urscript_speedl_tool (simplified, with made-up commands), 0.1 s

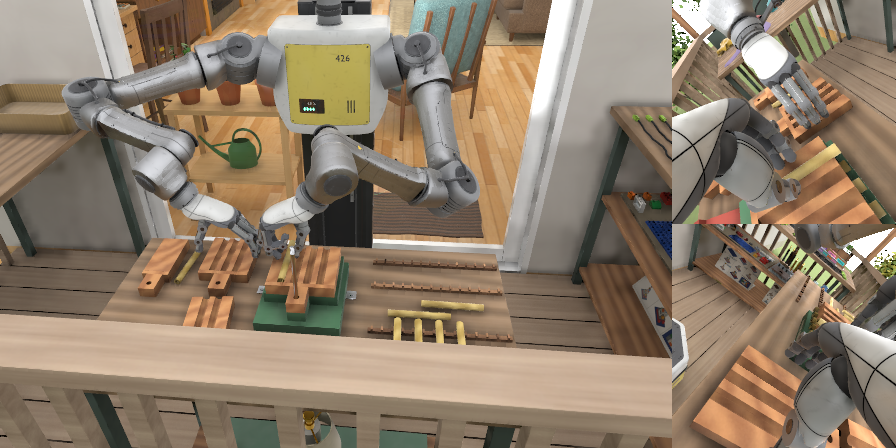R -262 705 925, 4 100 0, 99 -4 -11, 104, tips 8 -16 130, 25 118 132, 6 118 132, -11 119 128. L -118 649 833, 0 100 2, 99 0 -15, 19, tips 16 -33 134, 26 -68 135, 7 -68 136, -11 -43 71. Base. Camera 1574, -1 57 82, 100 3 0

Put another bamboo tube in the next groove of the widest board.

right: speedl(in_tool([0.000, 0.000, 0.000, 0.00, 0.00, 0.00]), a=5)
right: rq_move(0)
right: set_thumb([0.000, 0.000, 0.000])
right: set_index([0.000, 0.000, 0.000])
right: set_middle([0.000, 0.000, 0.000])
right: set_ring([0.000, 0.000, 0.000])
left: speedl(in_tool([-0.019, 0.095, -0.013, 0.00, 0.00, 0.00]), a=5)
left: rq_move(200)
left: set_thumb([0.000, 0.000, 0.000])
left: set_index([0.000, 0.000, 0.000])
left: set_middle([0.000, 0.000, 0.000])
left: set_ring([0.000, 0.000, 0.000])
set_base([0.000, 0.000, 0.00])
